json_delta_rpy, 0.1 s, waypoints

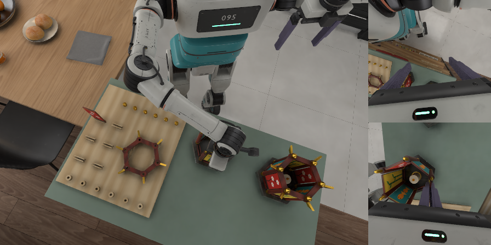R 557 -85 969, 0 0 -100, 87 -49 0, 4. L 242 236 1183, 0 0 -100, 0 100 0, 128. Base. Camera 674 -260 1772, -32 10 -94, 16 99 5

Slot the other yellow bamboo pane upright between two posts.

{"right": {"position": {"x": -0.1, "y": -0.3, "z": -4.9}, "rotation": {"roll": -0.2, "pitch": 0.0, "yaw": 0.5}, "grip": 0.00}, "left": {"position": {"x": -0.3, "y": -0.7, "z": -0.7}}, "base": {"forward": 0.1, "left": -0.1, "turn_left": 0.0}}
